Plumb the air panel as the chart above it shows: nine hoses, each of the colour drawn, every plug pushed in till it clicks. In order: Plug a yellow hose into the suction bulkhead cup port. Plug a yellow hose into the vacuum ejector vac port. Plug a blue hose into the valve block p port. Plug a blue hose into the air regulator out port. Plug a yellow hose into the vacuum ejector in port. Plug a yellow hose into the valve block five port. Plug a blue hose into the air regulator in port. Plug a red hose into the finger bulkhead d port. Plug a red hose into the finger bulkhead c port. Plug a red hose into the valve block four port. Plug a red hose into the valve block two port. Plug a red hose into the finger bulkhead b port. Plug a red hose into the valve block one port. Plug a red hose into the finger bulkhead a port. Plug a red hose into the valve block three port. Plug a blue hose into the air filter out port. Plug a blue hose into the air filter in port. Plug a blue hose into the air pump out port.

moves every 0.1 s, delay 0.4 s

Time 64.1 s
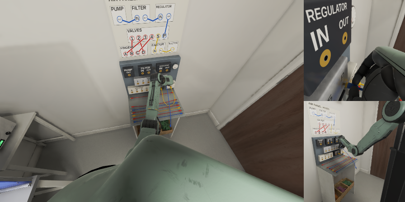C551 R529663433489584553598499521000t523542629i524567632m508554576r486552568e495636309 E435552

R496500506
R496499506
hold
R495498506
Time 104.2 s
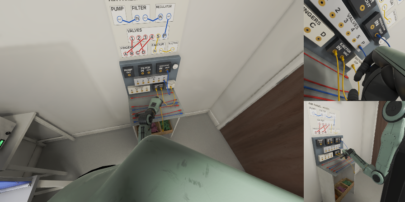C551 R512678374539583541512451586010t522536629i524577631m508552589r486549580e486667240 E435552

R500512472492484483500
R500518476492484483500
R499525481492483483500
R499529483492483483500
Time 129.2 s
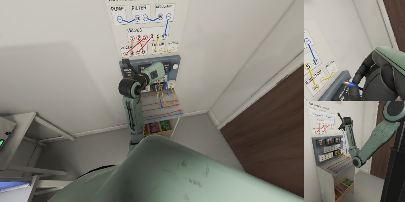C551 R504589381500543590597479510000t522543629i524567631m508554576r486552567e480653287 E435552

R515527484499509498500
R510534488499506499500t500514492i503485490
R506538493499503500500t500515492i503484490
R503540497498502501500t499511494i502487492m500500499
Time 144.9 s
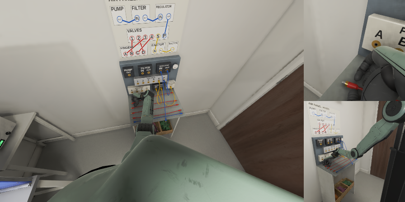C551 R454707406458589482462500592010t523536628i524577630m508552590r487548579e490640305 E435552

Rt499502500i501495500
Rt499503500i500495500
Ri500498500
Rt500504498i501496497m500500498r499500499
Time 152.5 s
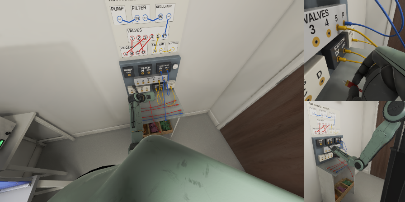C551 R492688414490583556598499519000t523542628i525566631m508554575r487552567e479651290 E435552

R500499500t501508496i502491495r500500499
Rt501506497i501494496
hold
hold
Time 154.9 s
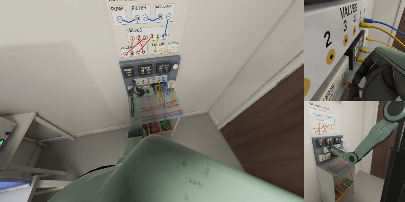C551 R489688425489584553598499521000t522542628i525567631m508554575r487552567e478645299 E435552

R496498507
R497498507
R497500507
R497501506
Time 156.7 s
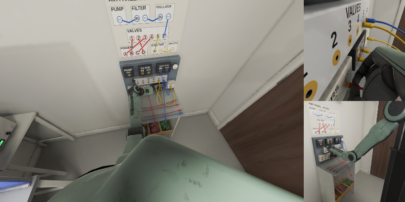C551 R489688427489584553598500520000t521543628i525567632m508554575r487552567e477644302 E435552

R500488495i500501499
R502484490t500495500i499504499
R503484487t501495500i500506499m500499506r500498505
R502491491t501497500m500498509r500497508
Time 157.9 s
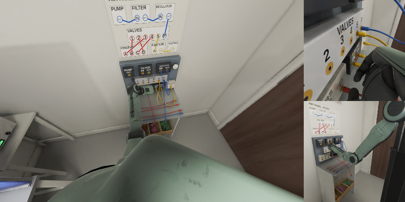C551 R489681422489584553598500522007t522538628i524575630m508552588r487549578e478647297 E435552

R485495470496469499500
R484498478497465499500
R484500484499465500500
R484502488500465500500
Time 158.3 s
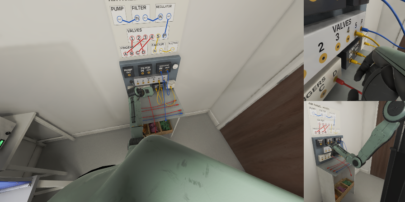C551 R485677410480587545591499542010t522535628i523577631m508552589r487548580e481655284 E435552

R484504491500465500500
R484508492500465501500
R484514493500465501500
R485523494500465501500
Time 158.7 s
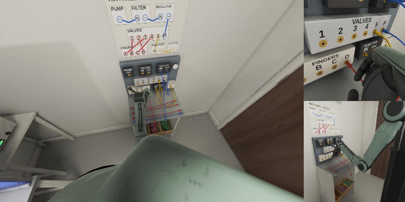C551 R477677400464589527559500581011t522535628i523577631m508552590r487548580e486659277 E435552

R487533496500468501500
R489540497500472501500
R493529498500483501500
R498512499500494501500
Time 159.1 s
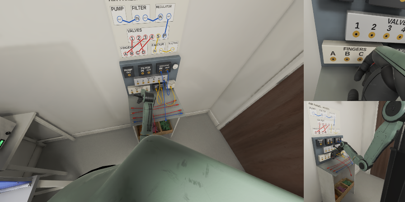C551 R470682395455589505510499599011t522535628i523577631m508552590r487548580e490657281 E435552

R500501499500499500500
hold
R499500500
R492508497500506500500
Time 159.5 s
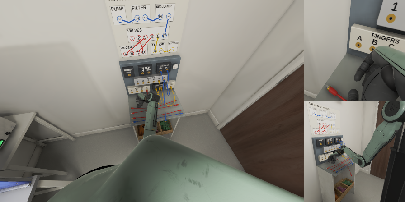C551 R466695393455589490477500597011t522535628i523577631m508552590r487548580e492654286 E435552

R484516493499515500500
R479519490499518499500
R479518491500517499500
R484516494501512500500
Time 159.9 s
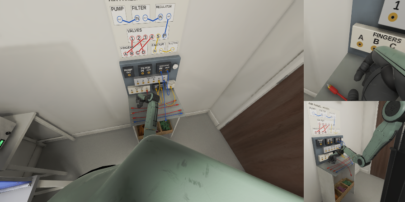C551 R466695394455589490478500597011t522535628i523577631m508552590r487548580e491655284 E435552

R490513497501506500500
R494510499
R496508500500501500500
hold
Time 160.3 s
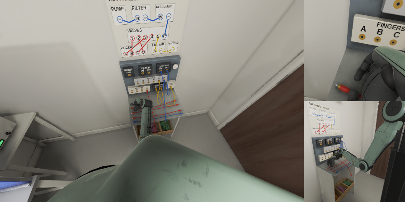C551 R457703391455589500502501600011t522535628i523577631m508552590r487548580e486660274 E435552

Rt500500501
R499503500
hold
hold
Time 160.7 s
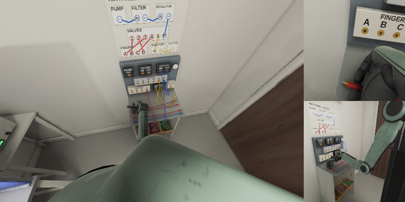C551 R455707391455589502506500600010t522535628i524577630m508552590r487548580e485660273 E435552

Rt500504501i500496501
hold
Ri501495500
Rt499502500i500495500
Ri500495500
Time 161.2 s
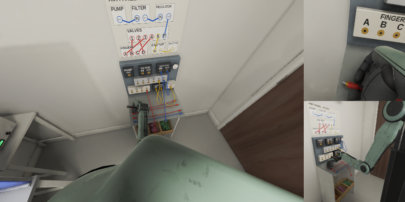C551 R455707391455589502506500600010t522536628i524577630m508552590r487548580e485660273 E435552

Rt499501500i500495500
Rt499503500i500495500
Ri500498500
Rt500503499i501497498m500500499r500500499
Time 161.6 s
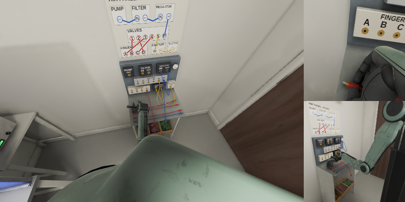C551 R455707391455589503506500600003t523540628i524571631m508552590r487548580e485660273 E435552

Rt501509496i502491495m500500496r500500497
R500497499t501514493i503486491r500500496
R500489500m500500496
R499478500t501513494i502488494m500500496r500500497
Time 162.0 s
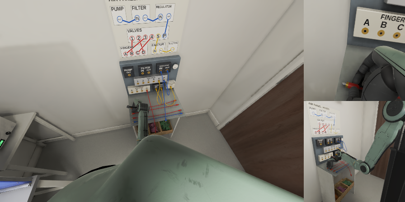C551 R455707391455589503506500600000t523541628i524567631m508552589r487548580e485660273 E435552

R500470500t500508497i501492497m500500496r500500497
R500477500t500507497i501493497m500500496r500500497
Rt501509496i502492496m500500496r500501497
Ri502491495m500500496r500501497
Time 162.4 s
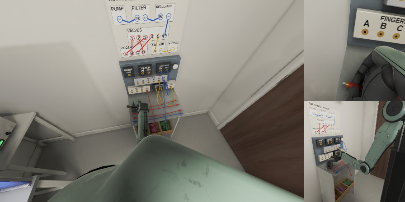C551 R455704390455589502506500600000t523542628i525566630m508552585r487548576e485660272 E435552

Rt501507497i501494497m500500497r500501497
Rm500501497r500501497
R500498499
R501478500500497504500m500501499r500501498
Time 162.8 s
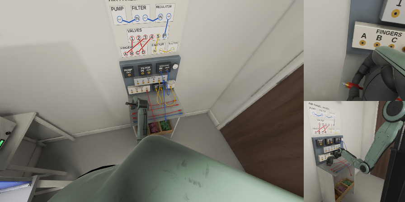C551 R455696390455589502506500600000t522542628i525566631m508552579r487549572e485660273 E435552

R502453500499495510500
R503439500499494512500t501509496i501492496r500501499
R503437499499493513500t502510495i502491495
R503436499499493513500t502512494i502489494
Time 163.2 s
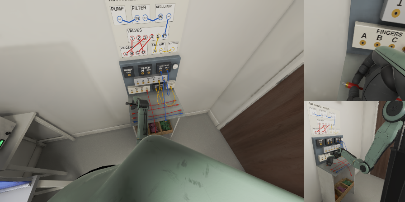C551 R454695390454589502505501600000t522542628i525566631m508553576r487550568e486660274 E435552

R503437500499493513500t502513494i503488493
R503437500499494513500t502515493i503487492
R503437499499496513500t502516492i502486491
R503437498500499512500
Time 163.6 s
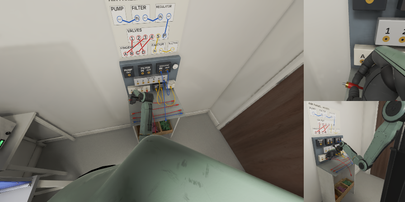C551 R455669390439579497496501600000t523542628i525566631m508554576r487551567e490656282 E435552

R502437498501503511500t502515492
R502437497502507510500
R501438497502509510500
R501441497502512510500
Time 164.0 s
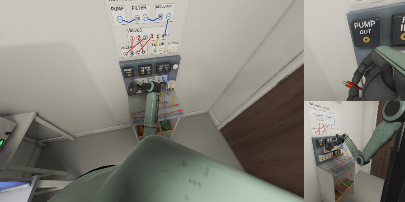C551 R455641389426567492490500599000t523543628i525566631m508554576r487551567e494650292 E435552

R502444496502514508500
R504453495503518506500
R505462494504522505500
R506475493503524502500
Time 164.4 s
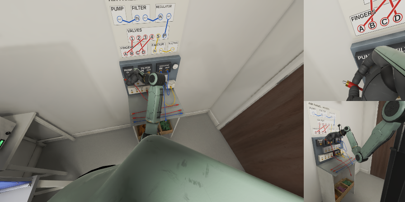C551 R456613389417555504502496600000t523542628i525566631m508554576r487551567e496647296 E435552

R506485493503524500500
R507492493503524499500
R507496494502523499500
R506498494502523498500
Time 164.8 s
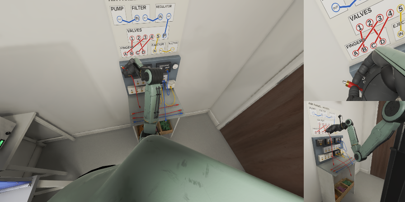C551 R458593388418547531532492595000t523542628i525566631m508554576r487551567e492647297 E435552

R506499495502523498500
R505499495502522498500
R506499494501522498500
R506499494501523497500
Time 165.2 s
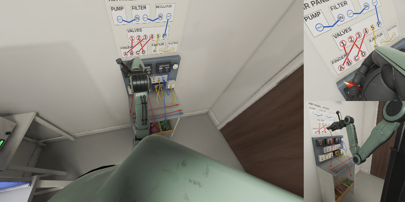C551 R462589386434546560563489577000t523542628i525566631m508554576r487551567e483650293 E435552

R508500493501523497500
R510502489501523497500
R513503485502523496500
R517505480501523495500
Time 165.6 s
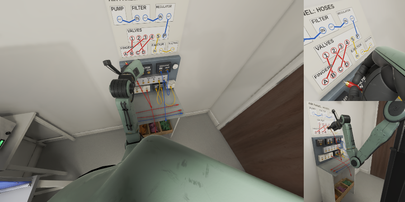C551 R466588384459545579584486552000t523542628i525566631m508554576r487551567e472651290 E435552

R521507475501522494500
R523509472501520494500
R524513471500518494500
R521518474500515495500
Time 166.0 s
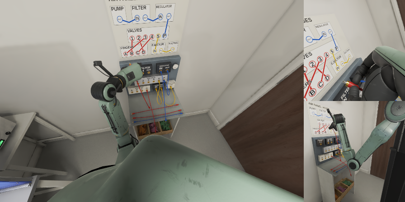C551 R473588379490543590596481520000t523542628i525566631m508554576r487551567e464652285 E435552

R517524479499512497500
R512532484499508498500
R508538489499505499500
R504542493498503500500t502513494i503487492
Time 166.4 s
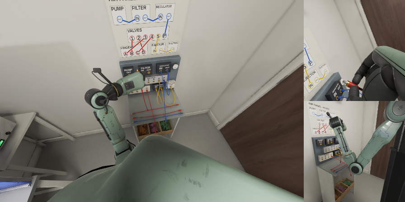C551 R484592366518541589596473492000t523542628i525566631m508554576r487551567e465656276 E435552

R501545497497501501500t502511495i502489493
R500548503496498502500t501506497i501493496m500501499r500501500
R499550509495496503500
R498551516494493505500t502508496i502492495
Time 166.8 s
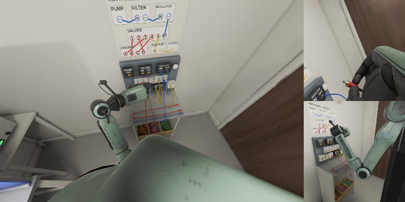C551 R489607360529541587594472482000t523542628i525566631m508554576r487551567e472662263 E435552

R498552521492491506500t502510495i502490494
R497553524491490506500t502511495i503489493m500500501r500499500
R496554527491490506500t502513494i503487492
R496552531490491506500t502514493i502486491
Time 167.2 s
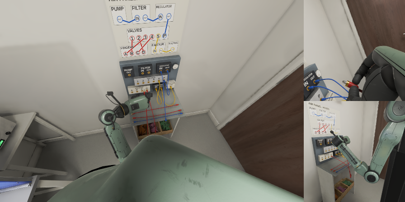C551 R488629362524547585596474488000t523542628i525566631m508555575r487552567e478665253 E435552

R495549535489492505500t501515492i498485490
R493545540489494505500t503518491i497484490
R493540544488496505500
R493534546488498504500
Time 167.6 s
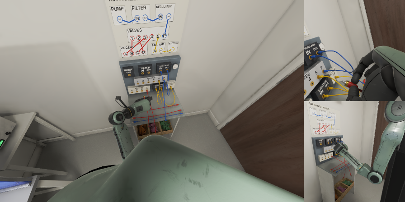C551 R487653373507559581598482504000t523542629i532566631m508555576r487552567e481665252 E435552

R492530547488499503500
R492526544489500503500
R493522541490500503500
R493518538492500502500
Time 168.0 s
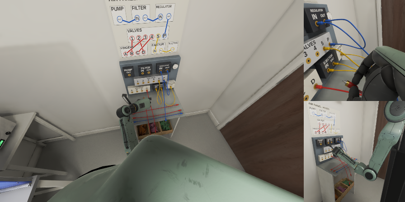C551 R484673391497571570599492513000t522542629i525566631m508555576r487551567e478662267 E435552

R494514535493500501500
R496508524496500501500
hold
Rt504517491i503484490
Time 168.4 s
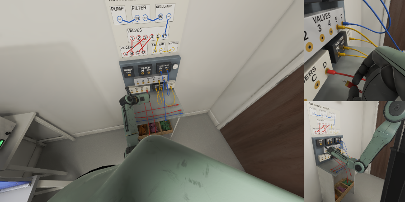C551 R481686409493581558599498514000t522542629i525566632m508555576r487551567e474653287 E435552

Rt503513493i502488493m500500499r500501500
Rt503509495i501492495
hold
R499500501t502509496
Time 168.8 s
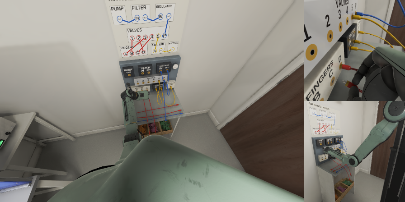C551 R479689416493584554599500513000t522542629i525566632m508555576r487551567e473648294 E435552

R499500502
hold
Rm500500501
hold
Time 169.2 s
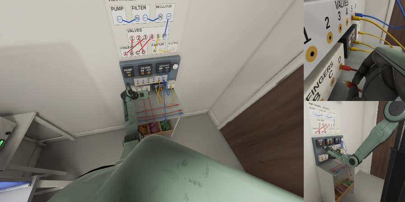C551 R479689416492584554599500514000t523542629i525566631m508555575r487552567e473648294 E435552

hold
hold
hold
hold
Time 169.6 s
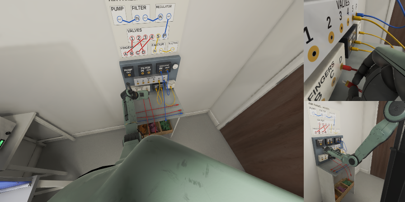C551 R479689417492584554599500514000t524542629i525566631m508555575r487552567e473648294 E435552

hold
R499502503499495500500
R497504507499492500500
R498503509500494500500
